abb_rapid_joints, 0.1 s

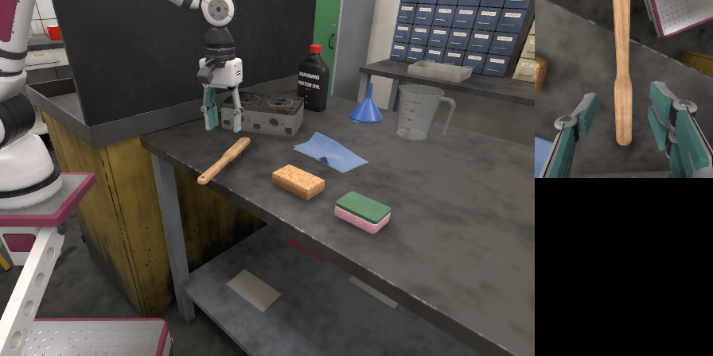R joints 93 21 10 98 -4 61 -60, 366 -498 985, 0 0 -100, 37 93 -1, 54. Torso joints 316. Camera -402 -585 1281, 86 -2 -50, -2 -100 1
MoveAbsJ [92.6,21.1,10.0,98.2,-4.2,60.7,-59.6], vmax, fine, tool0;
g_MoveTo 54.4;
Set_torso [316.4];

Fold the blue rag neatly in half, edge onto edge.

MoveAbsJ [91.4,22.8,9.9,98.7,-4.7,58.6,-58.7], vmax, fine, tool0;
g_MoveTo 51.4;
